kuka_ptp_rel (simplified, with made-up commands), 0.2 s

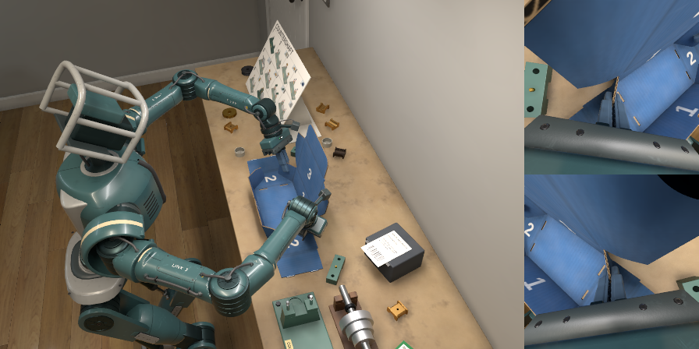R joints 93 43 -96 89 -77 61 -2, 553 -136 46, 19 42 -89, 72 -67 -16, 2. L joints 92 42 -94 88 -78 61 -2, 556 128 51, 20 -43 -88, -73 -67 16, 2. Torso joints 319. Base. Camera 282 -1058 1203, 11 71 -69, 97 -22 -7

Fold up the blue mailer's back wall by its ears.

R: PTP_REL {A1 4.69, A2 -3.52, A3 -4.75, A4 4.67, A5 -10.41, A6 1.75, A7 28.39}
R: GRIP(0.3)
L: PTP_REL {A1 4.78, A2 -3.65, A3 -4.90, A4 4.78, A5 -10.66, A6 1.76, A7 29.32}
L: GRIP(0.3)
